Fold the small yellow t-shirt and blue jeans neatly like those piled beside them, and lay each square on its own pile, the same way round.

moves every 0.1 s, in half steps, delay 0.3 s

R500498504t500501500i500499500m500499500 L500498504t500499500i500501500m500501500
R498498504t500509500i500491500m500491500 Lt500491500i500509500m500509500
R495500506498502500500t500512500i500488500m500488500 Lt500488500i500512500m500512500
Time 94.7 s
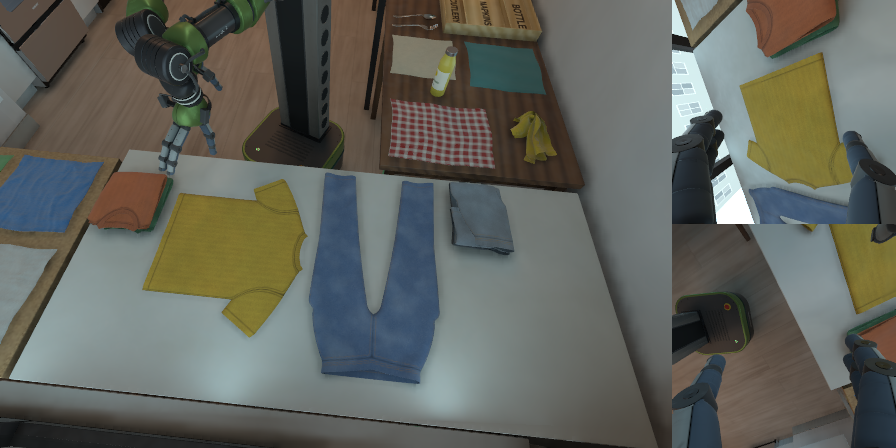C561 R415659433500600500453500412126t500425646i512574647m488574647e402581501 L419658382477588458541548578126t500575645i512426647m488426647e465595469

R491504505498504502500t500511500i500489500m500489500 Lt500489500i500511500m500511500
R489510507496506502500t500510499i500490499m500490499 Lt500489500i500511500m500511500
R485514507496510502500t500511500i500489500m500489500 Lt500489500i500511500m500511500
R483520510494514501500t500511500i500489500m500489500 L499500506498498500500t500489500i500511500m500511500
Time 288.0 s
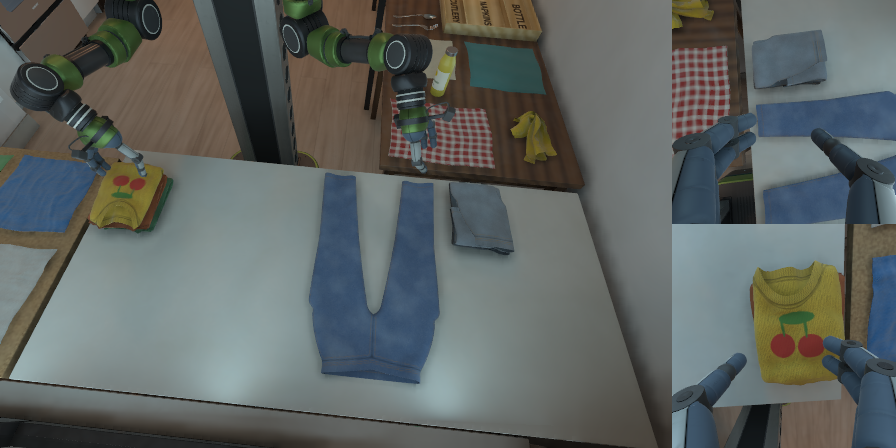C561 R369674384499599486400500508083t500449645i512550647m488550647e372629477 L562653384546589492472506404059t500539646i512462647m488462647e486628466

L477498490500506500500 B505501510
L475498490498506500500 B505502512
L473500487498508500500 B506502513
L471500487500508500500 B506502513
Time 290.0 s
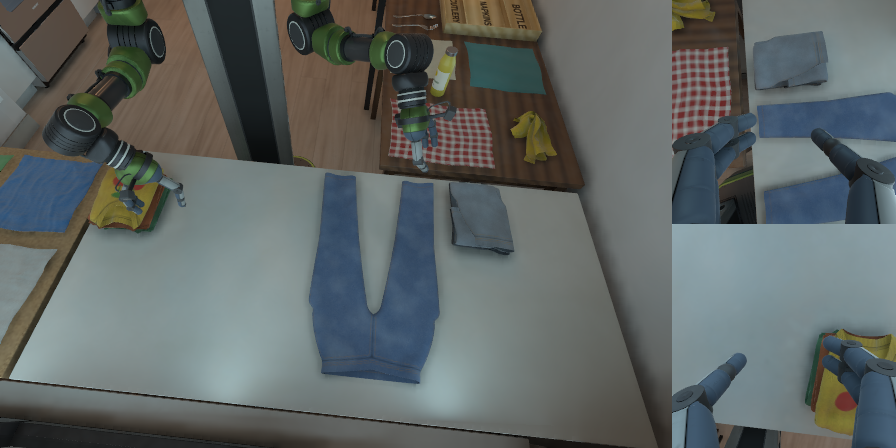C561 R399674359502599486401500486083t500449645i512550647m488550647e382629449 L562653385546589492472506404059t500539646i512462647m488462647e490629470

L446498475500512502500 B511504524
L446498475498512502500 B511504524
L446500475498512502500 B512503525
L444500475500512500500 B512503526
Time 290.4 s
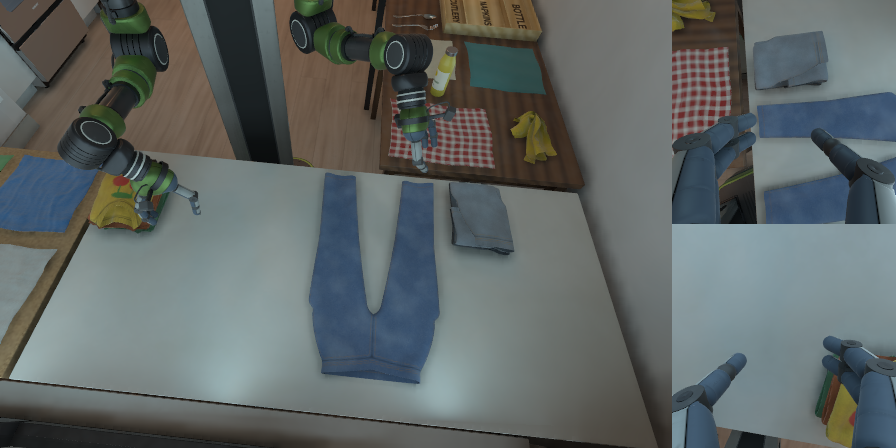C561 R411674352503599486402500479083t500449645i512550647m488550647e387629442 L562653385546588493472507404059t500539646i512462647m488462647e491628471

L444498475500514500500 B512504526
L444498475500514500500 B512504525
L444498475500514500500 B512504525
L444500475500512500500 B512503526
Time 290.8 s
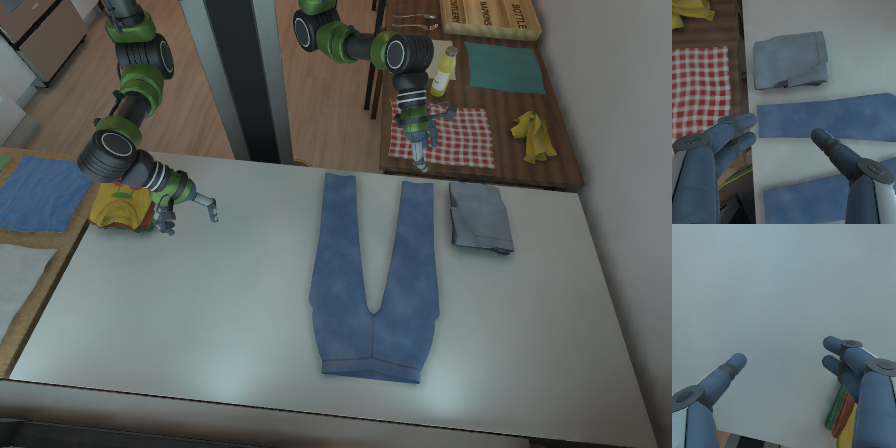C561 R423674346504599486404500472083t500449645i512550647m488550647e392629433 L562653385546589492472506404059t500539646i512462647m488462647e493628472

L442500474500514500500 B512504526
L442500474498514502500 B512504526
L442498474498514502500 B511504526
L444498475500512500500 B511503526
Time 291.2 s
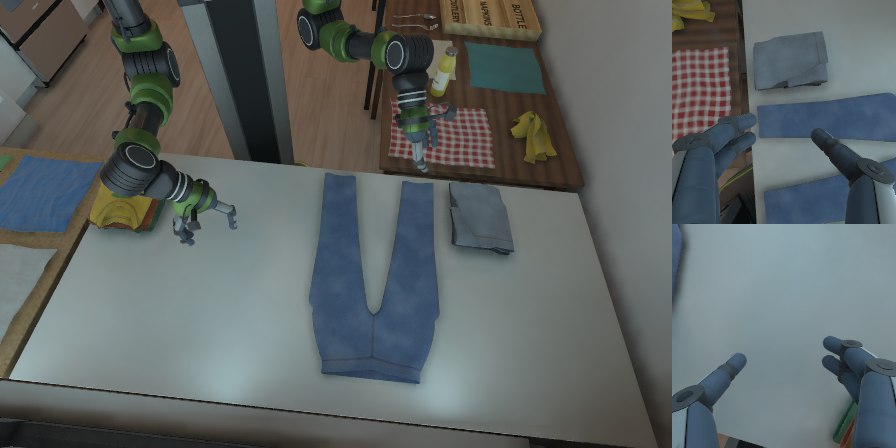C561 R435674341505599487407500464083t500449645i512550647m488550647e398629426 L562653385546589493472507404059t500539646i512462647m488462647e496628474

L444498475500512500500 B512504525
L444498475500512500500 B512504525
L444500473500514502500 B512504525
L446500475500514500500 B512503525
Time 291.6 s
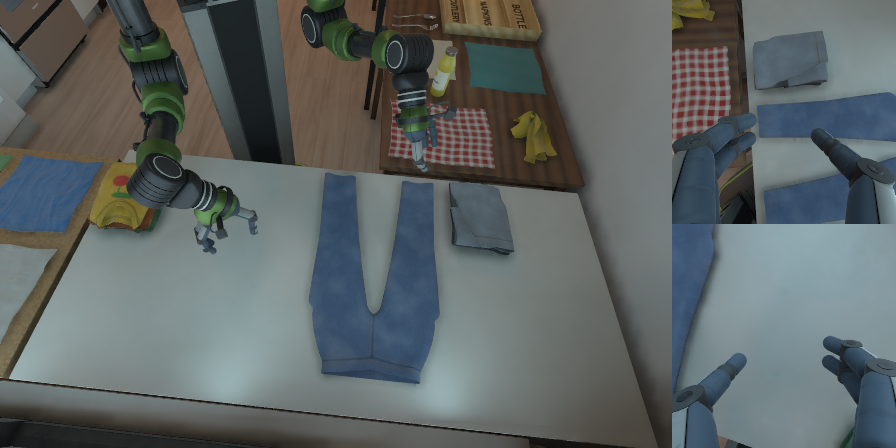C561 R448674337506599487410500457083t500449645i512550647m488550647e404629418 L562653385546589492472506404059t500539646i512462647m488462647e498628476

L444500475500514500500 B512503525
L444498475498512500500 B511504525
L446498477498512502500 B511504524
L448498477500512502500 B511503523
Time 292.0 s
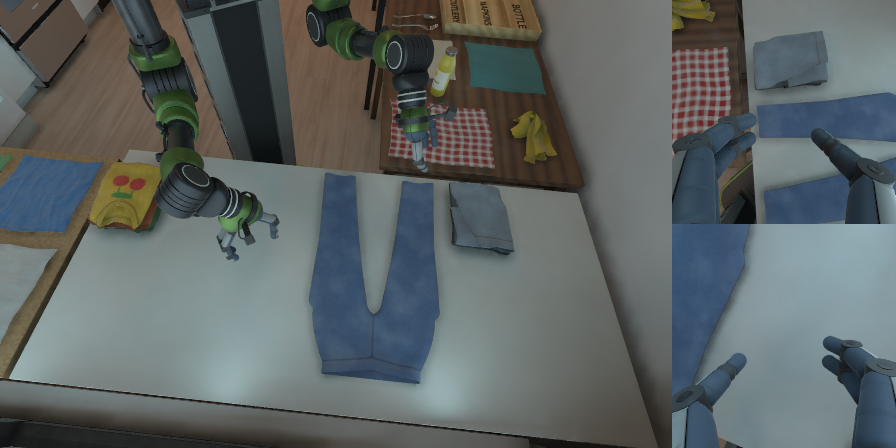C561 R461674333507599488413500451083t500449645i512550647m488550647e411629412 L562653385546589493472506404059t500539646i512462647m488462647e501628477

L450500477500512500500 B510503523
L450500475500512500500 B510503523
L450500477500512500500 B510503522
L452498479500510500500 B510503521
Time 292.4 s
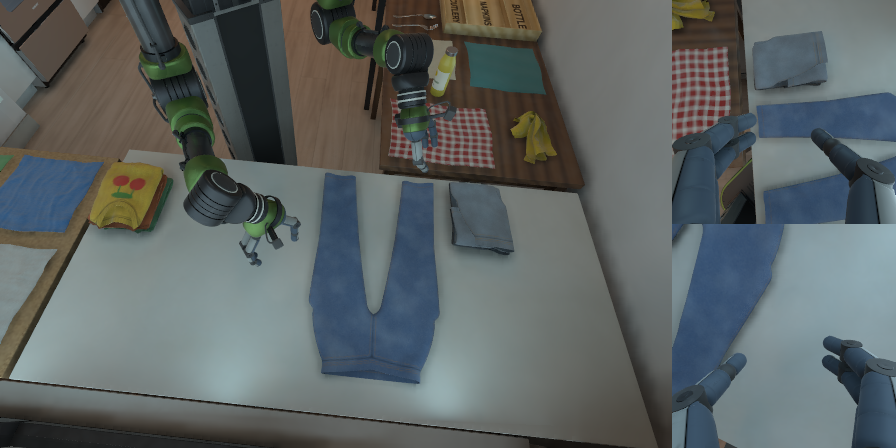C561 R474674331508599488417500444083t500449645i512550647m488550647e418629406 L562653385546589492472506404059t500539646i512462647m488462647e504628479

L454498480500510500500 B510503521
L454498480498510500500 B510503520
L456500480498510502500 B509503520
L458500480500510502500 B509503519
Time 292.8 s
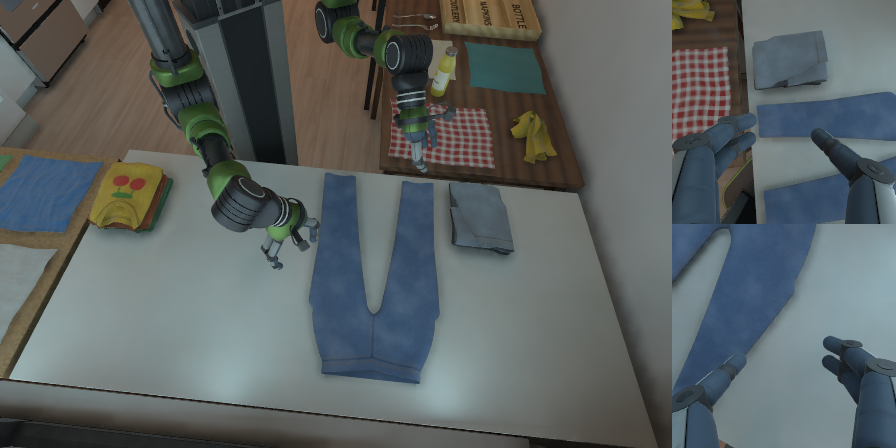C561 R485674330509599489421500439083t500449645i512550647m488550647e425629401 L562653385546589493472507404059t500539646i512462647m488462647e507628481

L459498482500510500500 B508503518
L461498482500510500500 B508503517
L461498482500508500500 B508502517
L463498484500508500500 B508502516
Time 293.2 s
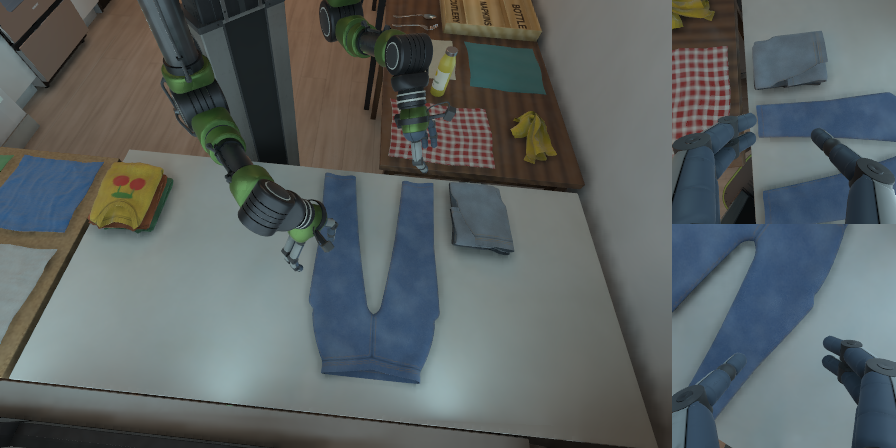C561 R495674330509599489424500435083t500449645i512550647m488550647e432629397 L562653385546589492472506404059t500539646i512462647m488462647e509628482

L465500485500508500500 B507502515
L467500485500508500500 B506502514
L469500489500508500500 B506502514
L471498489 B506502513
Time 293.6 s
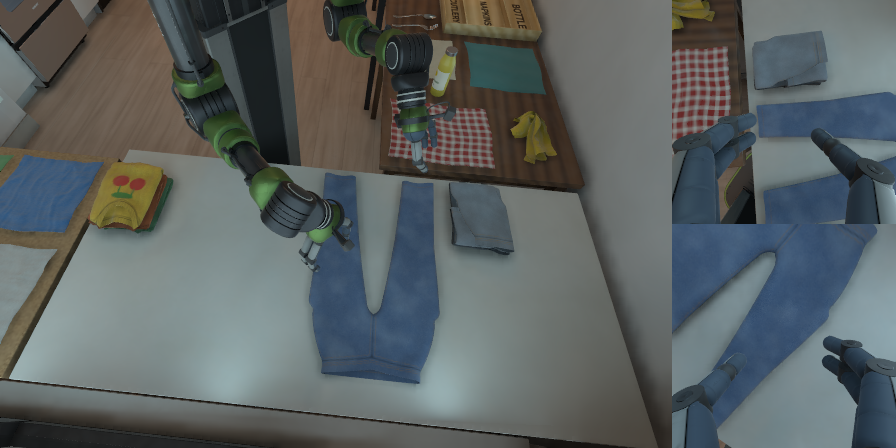C561 R505674330510599490428500431083t500449645i512550647m488550647e437629394 L562653385546589492472506404059t500539646i512462647m488462647e512628482

L473498489498506500500 B505502511
L477498490498506502500 B505501510
L477500490 B505501510
L479498492500504500500 B504501509
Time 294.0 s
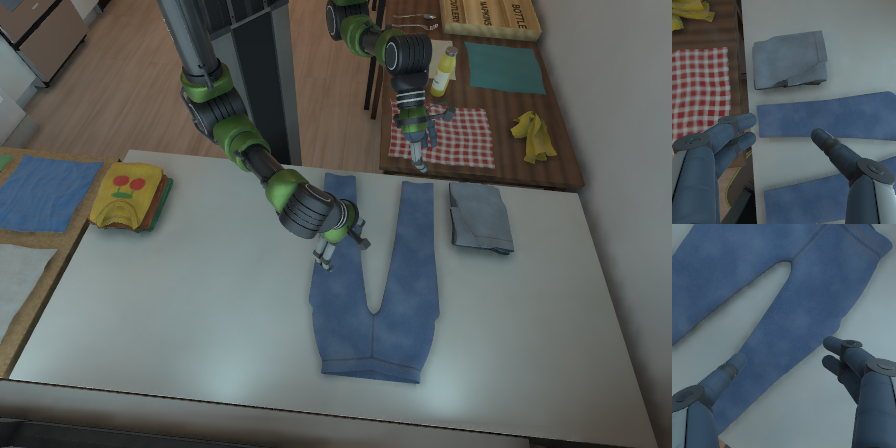C561 R512674330510599490431500428083t500449645i512550647m488550647e442629391 L562653385546588492472507404059t500539646i512462647m488462647e514628483

L481500492500504500500 B503501507
L484498495500504500500 B503501506
L486498497 B503501506
L488498495500502500500 B502501505
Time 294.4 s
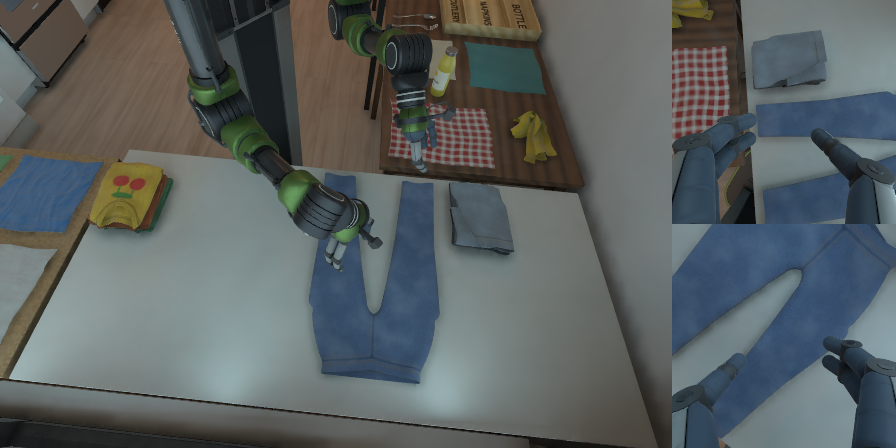C561 R517674331511599491433500426083t500449645i512550647m488550647e446629390 L562653384546589492472506404059t500539646i512462647m488462647e515628484

L490500497500502500500 B502501504
hold
L494500499
B500500500
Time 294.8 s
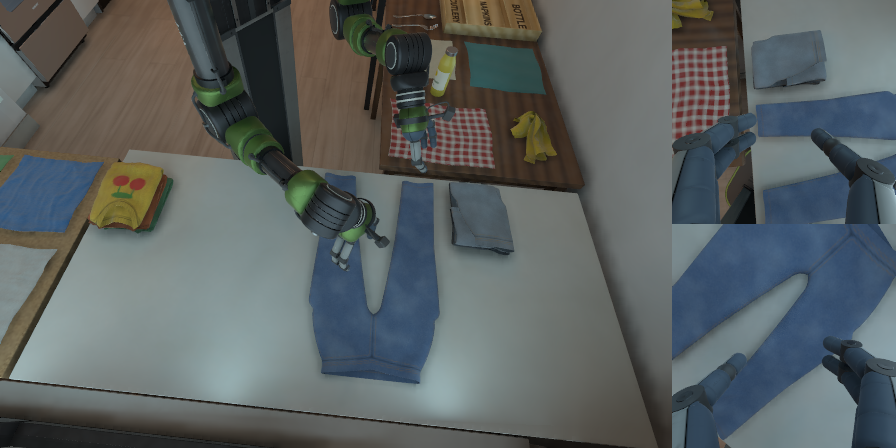C561 R520674331511599491434500425083t500449645i512550647m488550647e448629389 L561653384546589492471506404059t500539646i512462647m488462647e516628484

hold
hold
hold
hold
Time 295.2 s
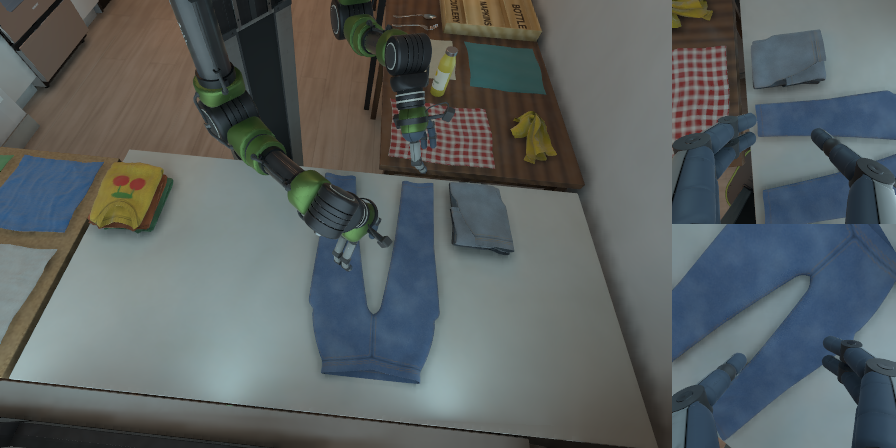C561 R521674331511599491434500425083t500449645i512550647m488550647e448629389 L561653384545589492471506404059t500539646i512462647m488462647e516628484

L500504502
R498496502e502512498 L498512502e500512500
Re502522496 L498520502e500524500
Re504534496 L498530502e500534498
Re505540494 L500534502e500540498
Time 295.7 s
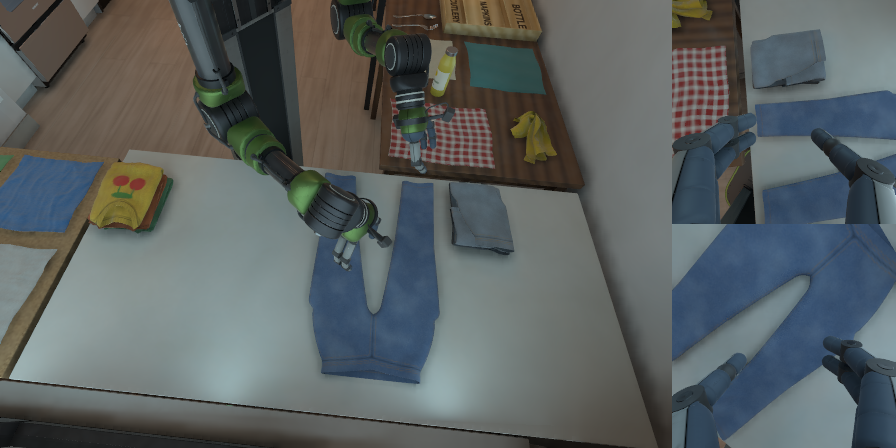C561 R521674331511599491434500425083t500449645i512550647m488550647e448629389 L561653384545589492471506404059t500539646i512462647m488462647e516628484

Re507544493 L500542502e500544498
Re509548491 L500546502e500548500
R500498502e509550489 L498548502e500550500
Re509552489 L498550502e500552500
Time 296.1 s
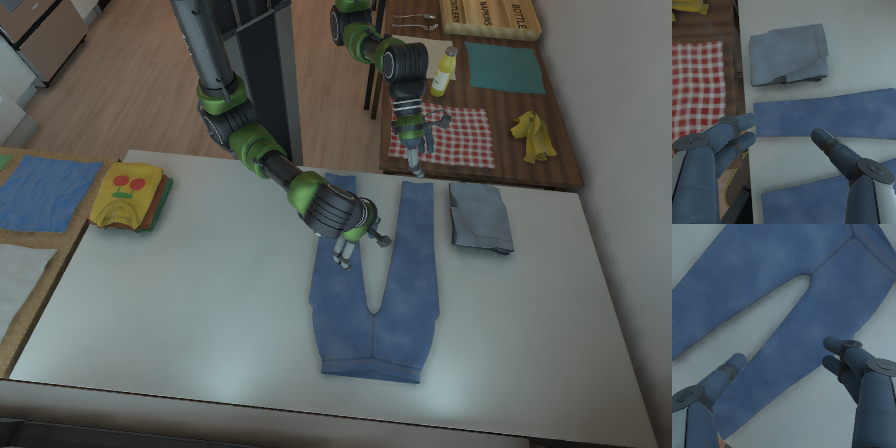C561 R521674331511599491434500425083t500449645i512550647m488550647e449633388 L561658384545589492471506404059t500539646i512462647m488462647e516633484

Re511550487 L498548502e500550498
Re511546487 L500546502e500548498
R500500500e509540489 L500540502e500542498
Re509534491 L500532502e500534498
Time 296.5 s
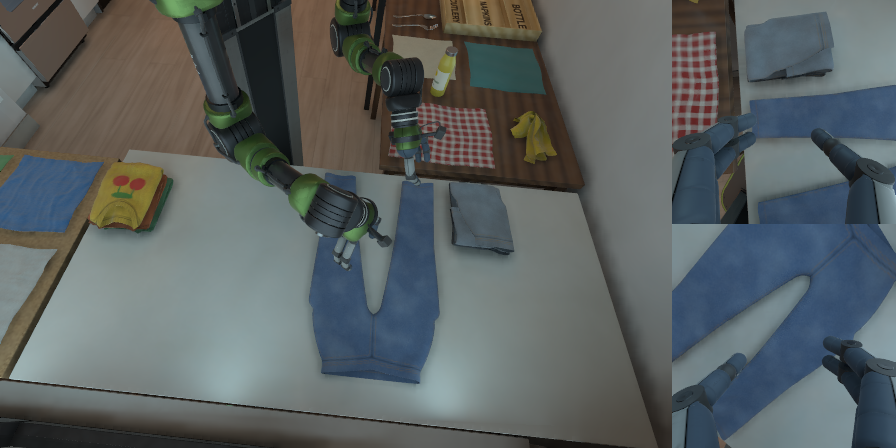C561 R521674331511599491434500425083t500449645i512550647m488550647e450641387 L561667384546589492471506404059t500539646i512462647m488462647e516641484

L498524502e500526498
R498500502 L498516502e500518500
hold
hold
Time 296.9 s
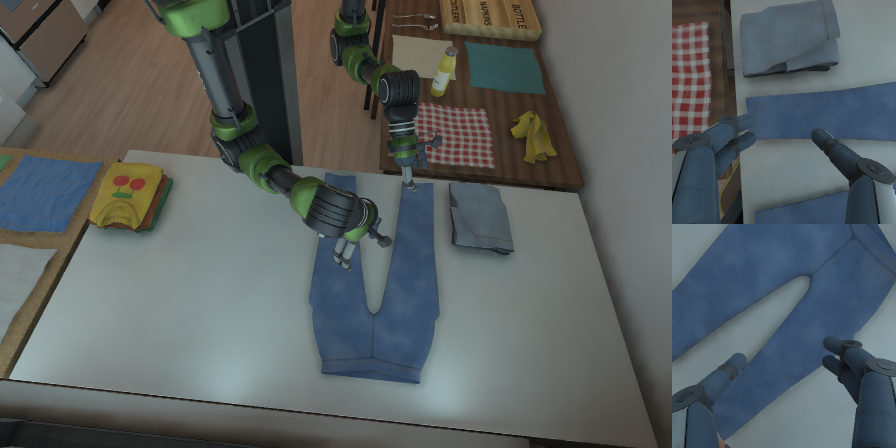C561 R521674331511599491434500425083t500449645i512550647m488550647e451649385 L561674384545589492471506404059t500539646i512462647m488462647e516648484

hold
R498500500500502500500t500503500i500497500m500497500
R494502495500504500500t500511500i500489500m500489500
R491504489500510500500t500512500i500488500m500488500
R488504483498514498500t500512500i500488500m500488500
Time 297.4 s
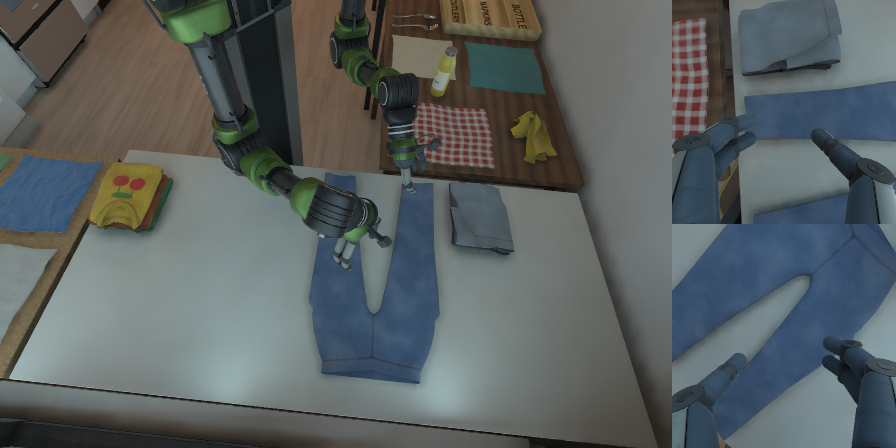C561 R521674331511599491434500425083t500449645i512550647m488550647e452651384 L561675384546589492471506404059t500539646i512462647m488462647e516651484

R484506476498520498500t500511500i500488500m500488500
R479508472498524498500t500503500i500498500m500498500
R477512466498528498500t500508498i500494499m500494499
R474514461498530498500t500501500i500499500m500499500
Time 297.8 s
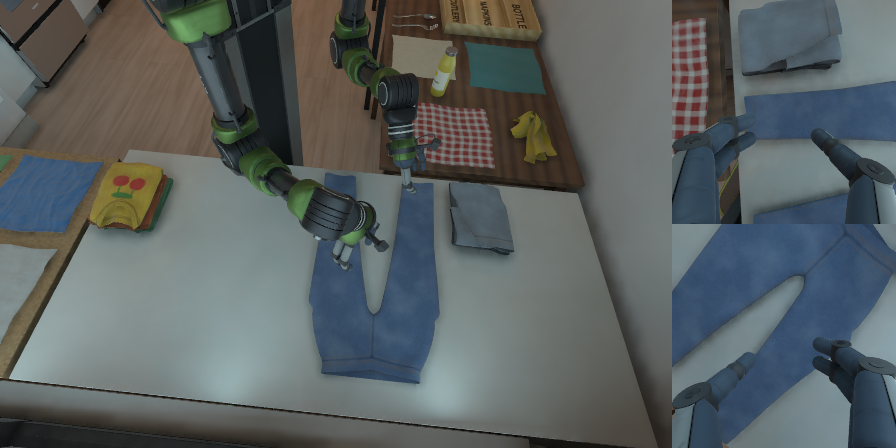C561 R520675329511599490430500428058t500462646i512538647m488537647e451651385 L561675384545589492471506404059t500539646i512462647m488462647e516651484

R472516457498534498500t500507499i500494499m500494499
R470518455496536498500t500500501i500498500m500498500
R468520453496538498500t500504500i500497500m500496500
R468524453496538498500t500498501i500499501m500500501
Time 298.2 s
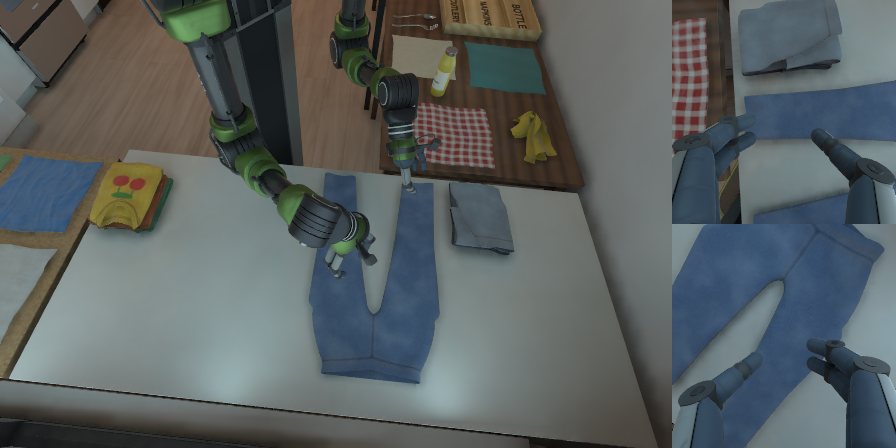C561 R516677323510599488419501441047t500468645i512533646m488532646e450651386 L561675384545589492471506404059t500539646i512462647m488462647e516651484

R466526451498540498500t500499500
R466528451498540498500m500501500
R466528451496540498500
R468528453496538500500
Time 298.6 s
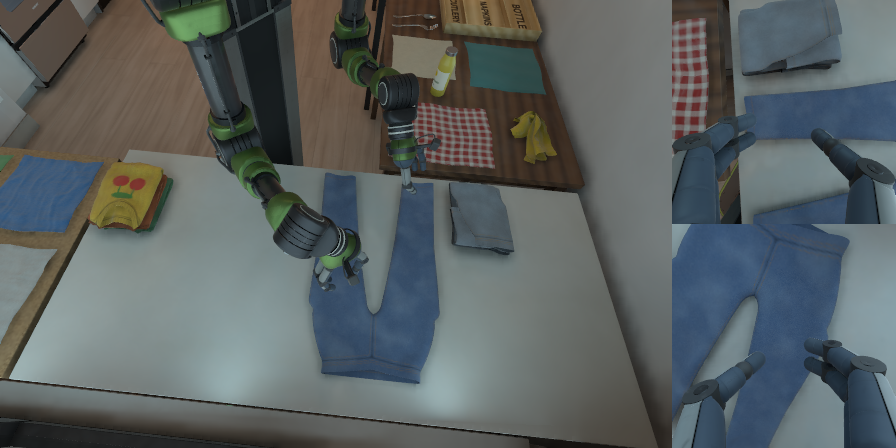C561 R511681315508598484408501460042t500470645i512530647m488529647e449651388 L561675384545589492471506404059t500539646i512462647m488462647e516651484

R470528455496536498500
R472528457496534498500
R475528462496530498500
R477526466498528500500
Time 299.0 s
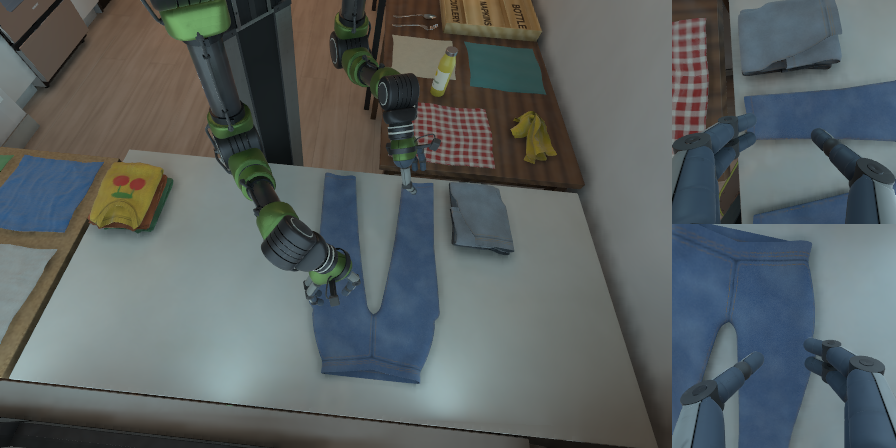C561 R505686306505598482402502482044t500469645i512530647m488530646e448651388 L561675384545589492471506404059t500539646i512462647m488462647e516651484

R481522470498524500500
R484518474498520500500
R488514483498514498500
R491508489498510500500
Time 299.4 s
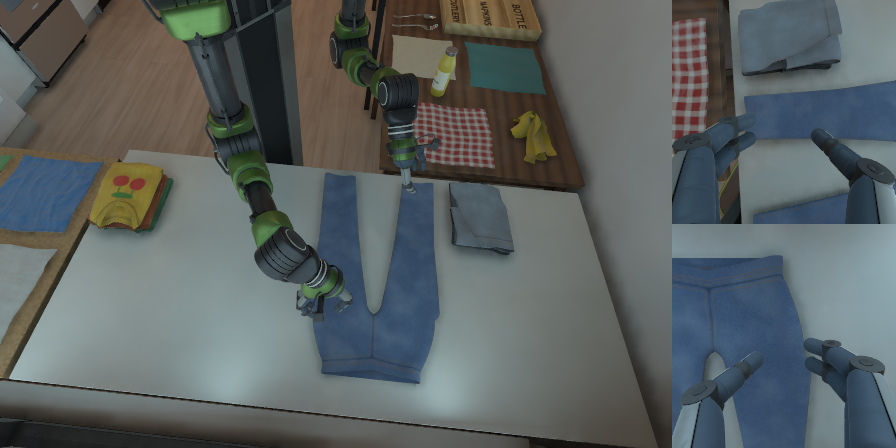C561 R501691299503598480400503500044t500469645i512530647m488530646e448651388 L561675384546589492471506404059t500539646i512462647m488462647e516651484

R494504495
hold
hold
hold
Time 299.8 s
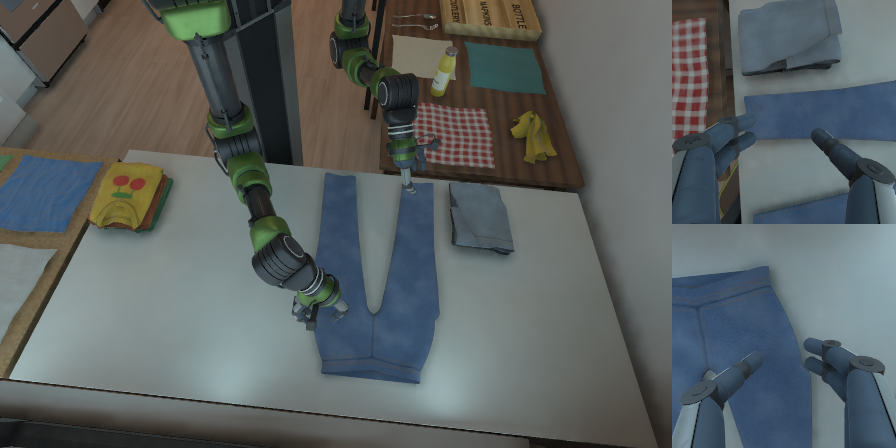C561 R499693296502598479400504508044t500469645i512530647m488530646e448651388 L561675384545589492471506404059t500539646i512462647m488462647e516651484

hold
hold
R500498502
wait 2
R500498502
L500498500500502498500
L502498500503506494500
L504498500505512488500
L504496500510518483500
L504496498512524477500
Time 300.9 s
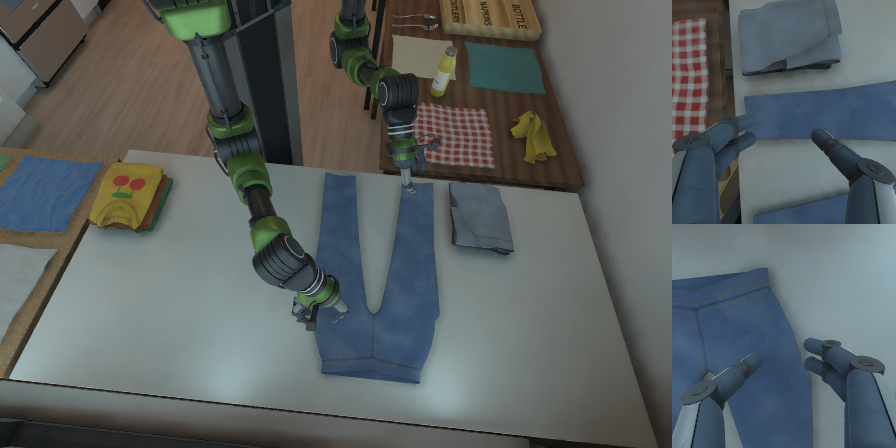C561 R499693296501598479400503509044t500469645i512530647m488530646e448651388 L561675384546589492471506404059t500539646i512462647m488462647e516651484

L507494495515530473500
L507492493517536467500
L505488488521542464500
R500498502 L503486484524546458500
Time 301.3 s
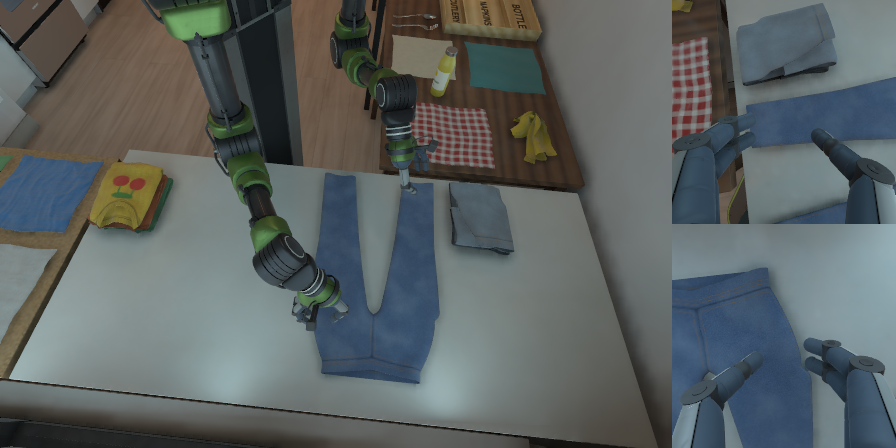C561 R499693296501598479400503509044t500469645i512530647m488530646e448651388 L562675384552585491463513408059t500539646i512462647m488462647e516651484

L500484480526552454500
L496482476529558452500
L489480471531564451500
L483480464533568447500
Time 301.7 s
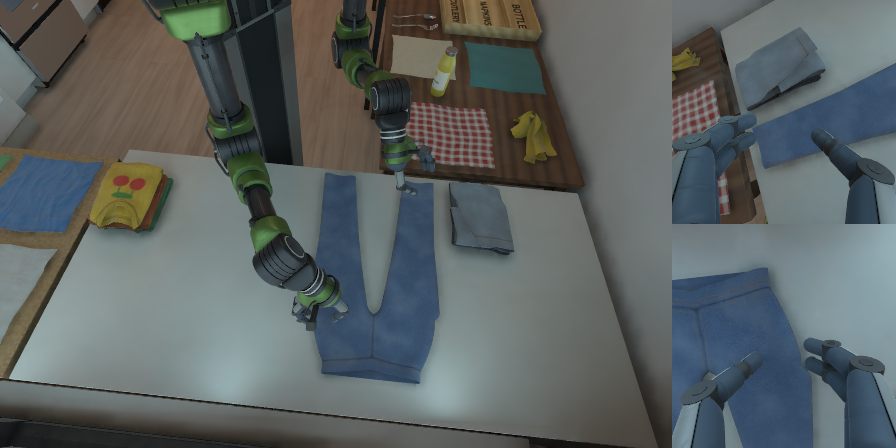C561 R499693296501598479400503509044t500469645i512530647m488530646e448651388 L564673382566574487448532421059t500539646i512462647m488462647e517651484

L472480459535574445500
L462482454537578443500
L452486453539582443500
L442490454541584444500
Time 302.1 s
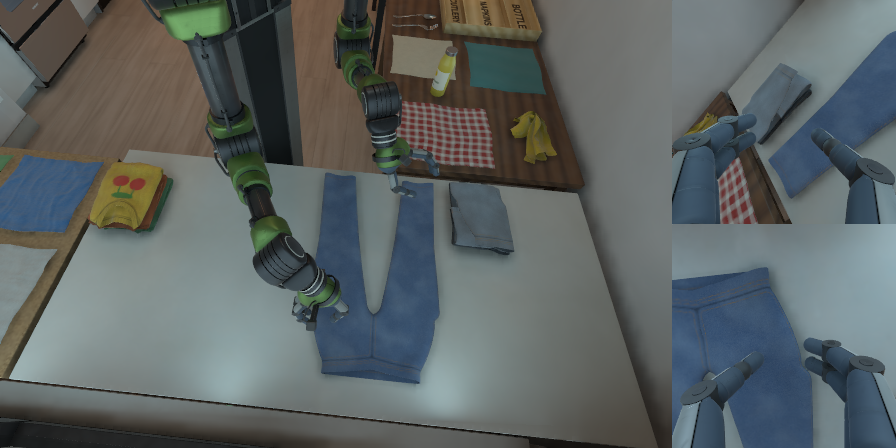C561 R499693296501598479400503509044t500469645i512530647m488530646e448651388 L563669376578556472438561450059t500539646i512462647m488462647e518651483

L432496455544586442500
L422504458546588442500
L413512466545590444500
L406518473547592446500
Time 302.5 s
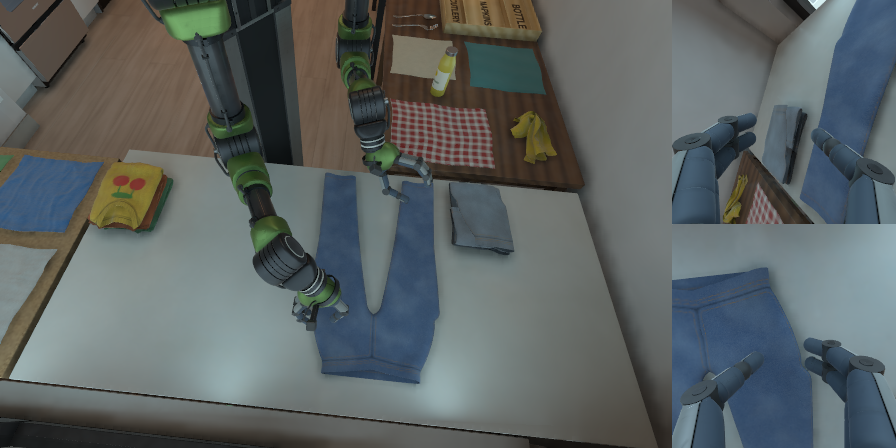C561 R499693296501598479400503509044t500469645i512530647m488530646e448651388 L555667368574539446450587494059t500539646i512462647m488462647e519651483

L403526483549592446500
L402534495551590447500
L403540505553588449500
L408544517553586451500
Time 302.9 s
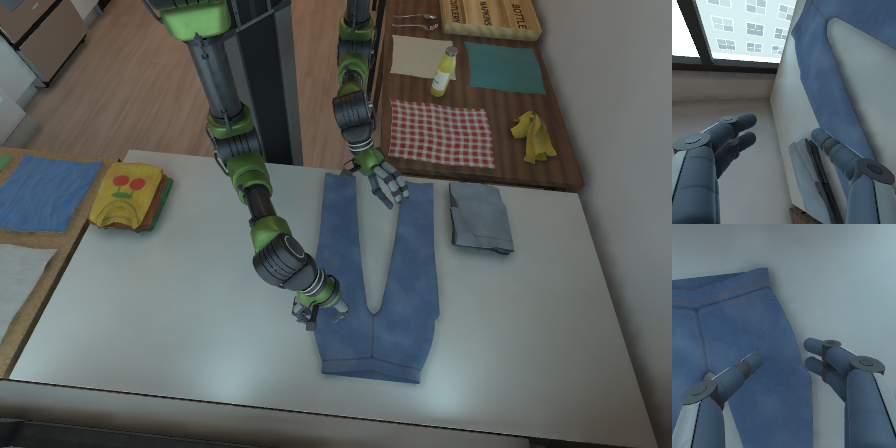C561 R499693296501598479400503509044t500469645i512530647m488530646e448651388 L541668361552535422490593535059t500539646i512462647m488462647e520651482

L415546526555582453500
L422548537552580455500
L430546544552576459500
L439544551552572461500
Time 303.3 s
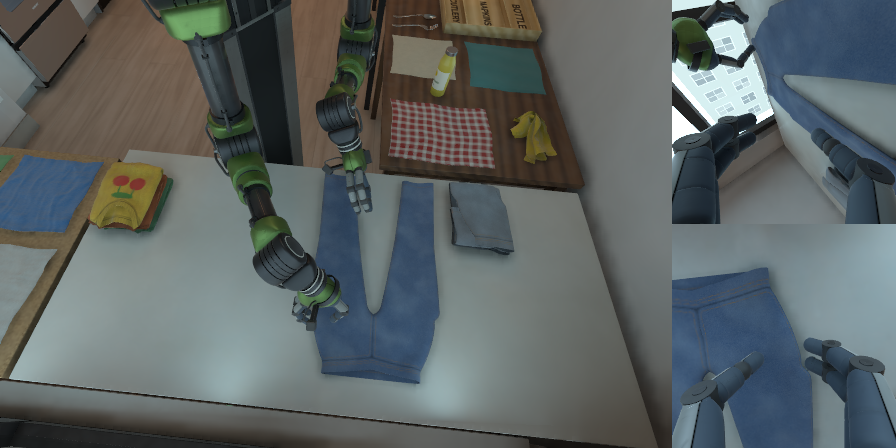C561 R499693296501598479400503509044t500469645i512530647m488530646e448651388 L524675360521549415540575553059t500539646i512462647m488462647e521651481

L449540555550568462500
L458536558547562466500
L467532557545558468500
L473528556543552472500
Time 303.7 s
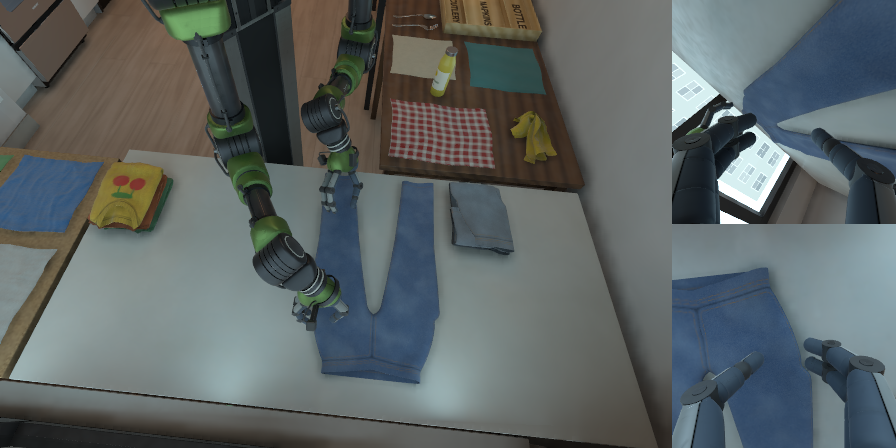C561 R499693296501598479400503509044t500469645i512530647m488530646e448651388 L512682366502568427575547546059t500539646i512462647m488462647e521651480

L479522552539548474500
L485518549536542477500
L490512545532536479500
L492510539528530483500
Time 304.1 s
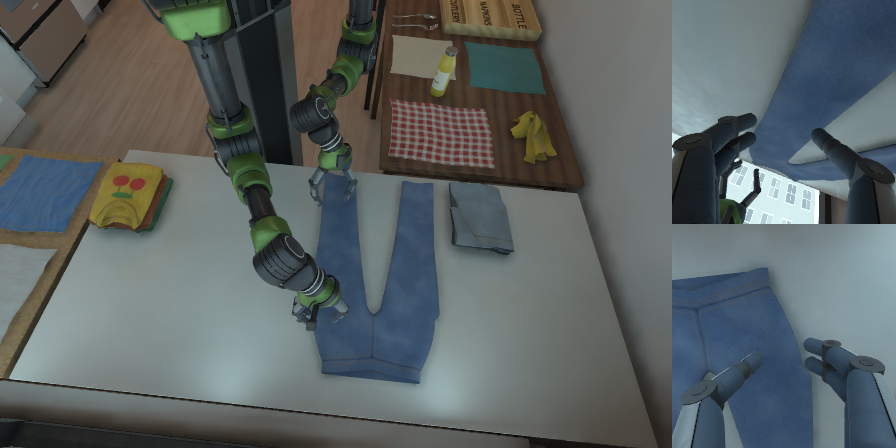C561 R499693296501598479400503509044t500469645i512530647m488530646e448651388 L505690377495587452596517521059t500539646i512462647m488462647e522651480

L495506534521524486500
L496504526517518490500
L498502518513512491500
L499500512507508495500
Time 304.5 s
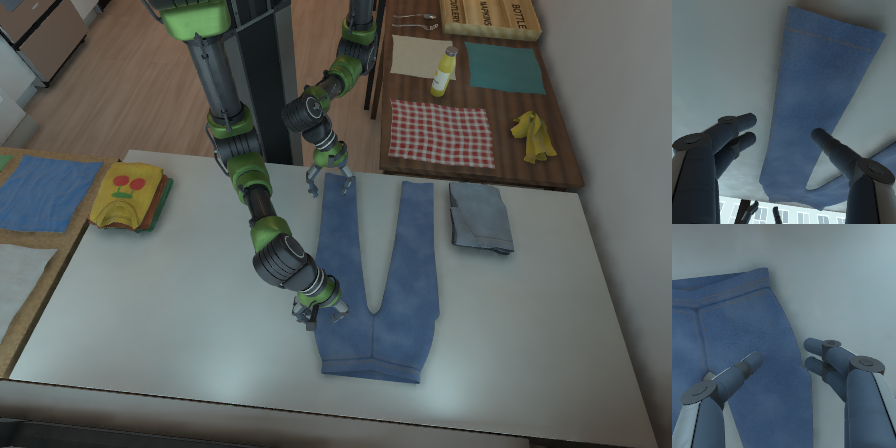C561 R499693296501598479400503509044t500469645i512530647m488530646e448651388 L503692385498596471600502501059t500539646i512462647m488462647e522651479

hold
L500500504
hold
hold
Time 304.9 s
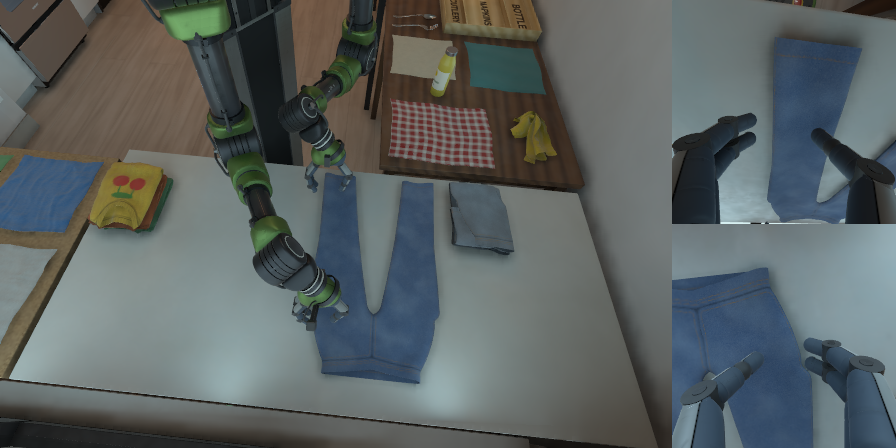C561 R499693296501598479400503509044t500469645i512530647m488530646e448651388 L503693389502598479600497492059t500539646i512462647m488462647e522651479

hold
R500500502 L500502502502500500500t500498500i500502500m500502500
R500504502502500500500 L500504504t500495500i500505500m500505500
R500508500504500500500 L500510504502500502500m500505500
R500510500506500501500 L502514504502500502500t500495500i500505500m500505500
R500514500508500501500 L502518504504500504500t500499500i500501500m500501500
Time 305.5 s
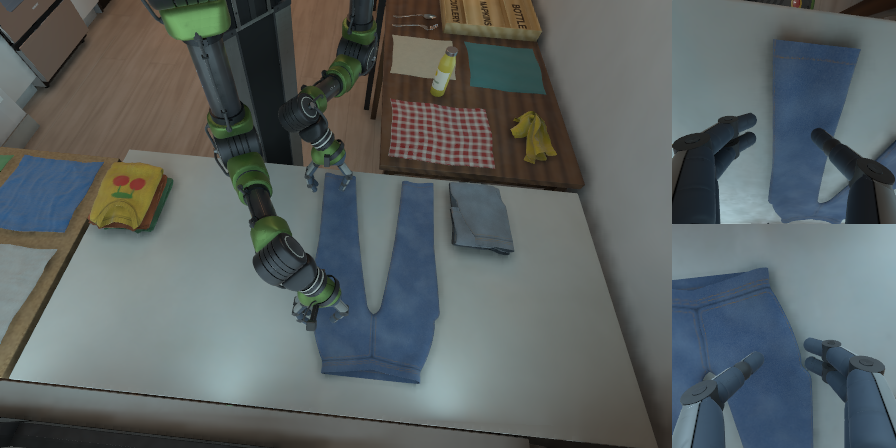C561 R499693296501598479400503509044t500469645i512530647m488530646e448651388 L503693389502598479600496491059t500539646i512462647m488462647e522651479

R500518500508500501500 L502520502504500504500t500495499i500504499m500504499
R500522500508500503500 L502522502506498505500t500498500i500503500m500503500
R500524500508500503500 L502524502t500494499i500504499m500505499
R500526500508500503500 L500526502506500505500t500500501i500501500m500501500
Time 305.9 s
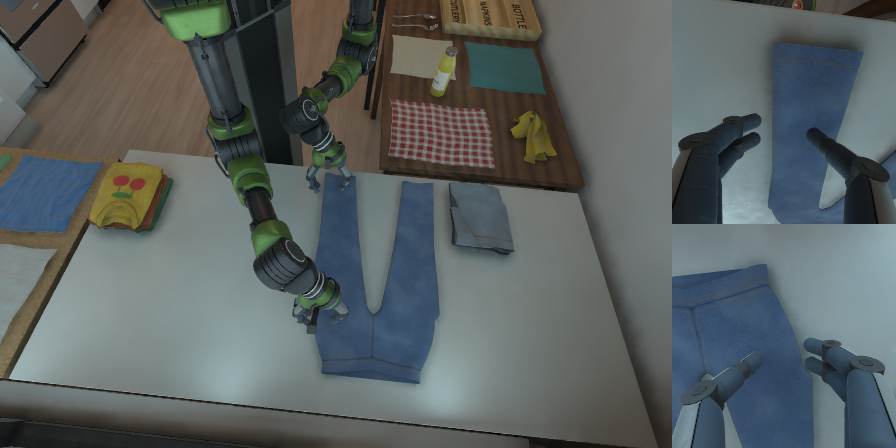C561 R499695296501598482400502509044t500469645i512530647m488530646e449651386 L503696389500598481600498491049t500533646i512467647m488467647e522651479

R500526500508500503500 L500526504t500501500
R500526502 L500524502
R500524502 L500524504t500501500
R500520502 L500520502
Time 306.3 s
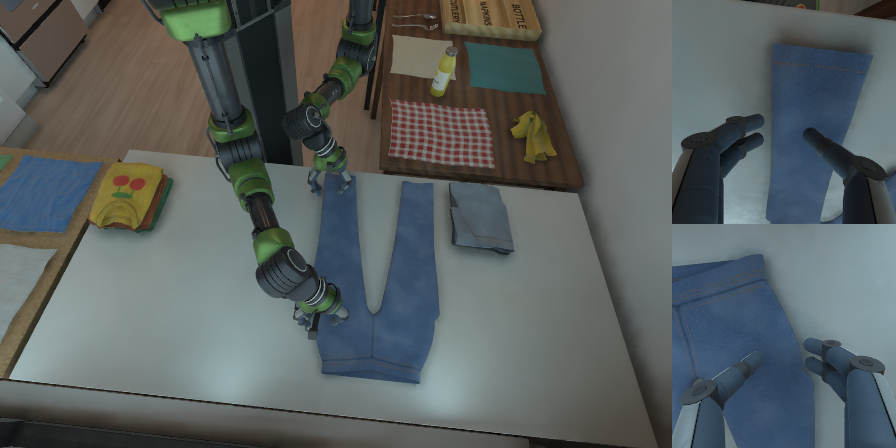C561 R499699295500599487400501509044t500469645i512530647m488530646e450651384 L503700389498599484600500492041t500529645i512471646m488471646e522651479

R500514502 L500516502
R500508502
hold
hold
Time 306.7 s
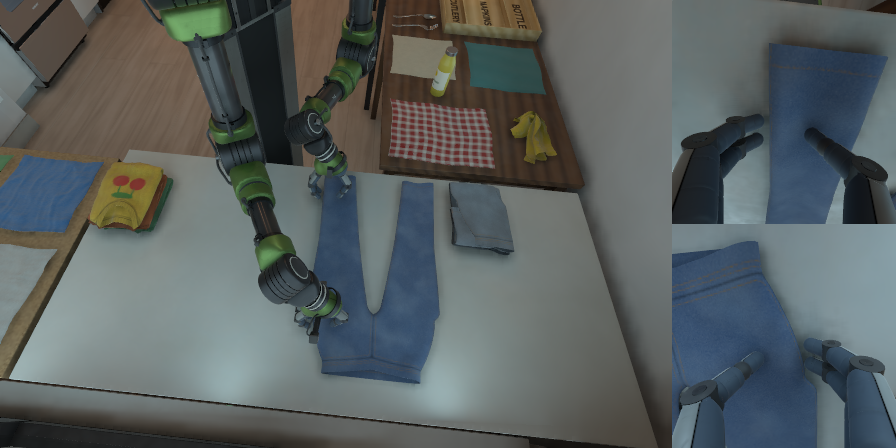C561 R499704295499599489400500509044t500469645i512530647m488530646e450651383 L503704390497599485600502491044t500531645i512470646m488470646e522651479

R500502502t500502500i500498499m500497500 L502502502t500497500i500502500m500502500
R504502502t500505499i500495499m500496499 L504502502t500496499
R506502501t500511497i500490497m500491498 L506502501t500497500m500503500
R506502501t500516495i500487497m500488497 L506502501m500501500
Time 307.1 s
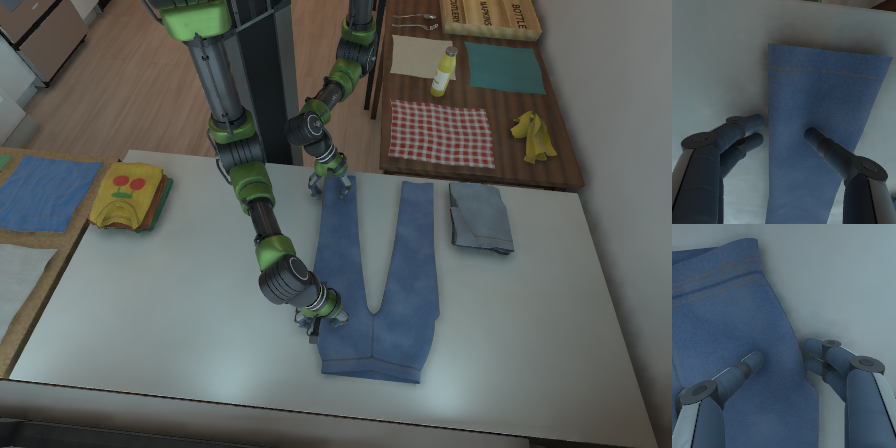C561 R500705295499599489400500509043t500470645i512530647m488530646e450651383 L503705390497599484600501491044t500531645i512470646m488470646e522651479

R506500501t500515496i500489497m500489498 L508502501t500494499i500505499m500505499
R506498501t500511498i500491499m500491499 L508502503500500502500t500488497i500510498m500509498
R506498501t500507499i500493499m500492499 L508502503t500485495i500513497m500512497
R508498501t500506499i500493499m500493499 L508500503t500487496i500511498m500511498
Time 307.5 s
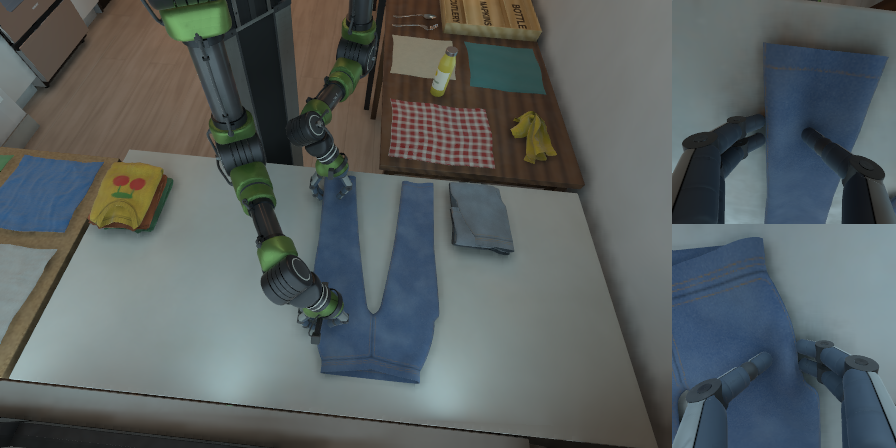C561 R501705295499599489400500509022t500481642i512519644m488521644e450651383 L504705389497599484600502491038t500528645i512471646m488472646e522651479

R508498501t500505499i500494499m500493499 L506498501t500490497i500509498m500509498
R508498501t500505499i500495499 L506498501t500493499i500507499m500507499
R506498503t500504500i500495500m500495500 L506500501500500502500i500506499m500506499
R506498503t500504499m500495499 L508500501t500496500i500506500m500505500
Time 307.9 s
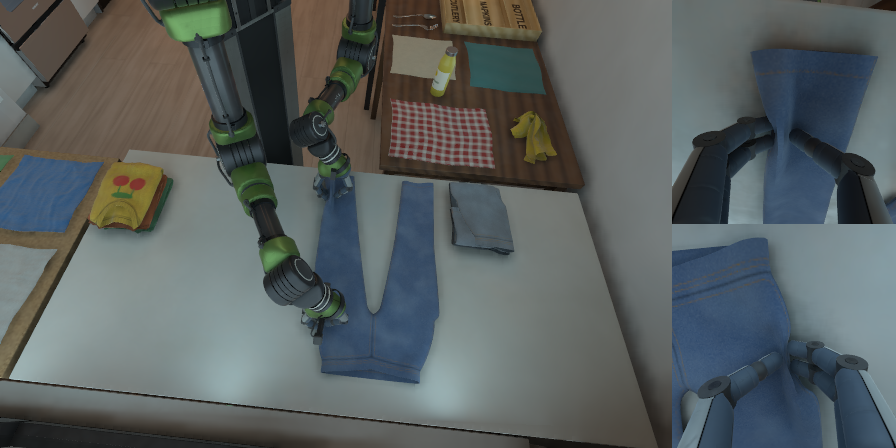C561 R502705295499599489400500509004t500491640i512511643m488512643e451651382 L506705389496599485600502491012t500513641i512483644m488484644e522651480

R508498501t500505499i500495499m500494499 L510500501t500496499i500505499m500505499
R510498501t500506498i500494498m500494498 L512500501502500504500t500495499i500505499m500505499
R508500501 Lt500495499i500505499m500505499
Rt500506498m500493498 Lm500505499
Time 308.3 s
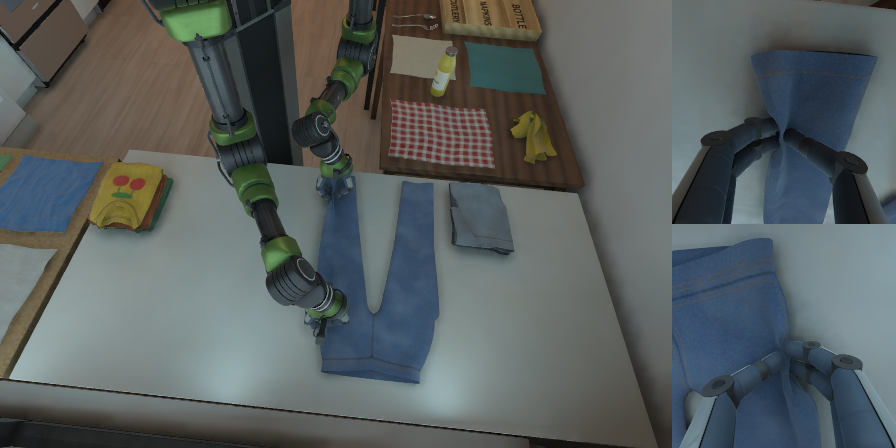C561 R503705295499599489400500509000t500493641i512508644m488510644e451651382 L507705389495599485600503491001t500508640i512490643m488490643e522651480

R502500502i500493498 Lt500495499i500505500m500506499
Lt500494498i500505499
Rt500507498 Li500506499m500507498
Ri500493497m500493497 Lt500493497i500506498
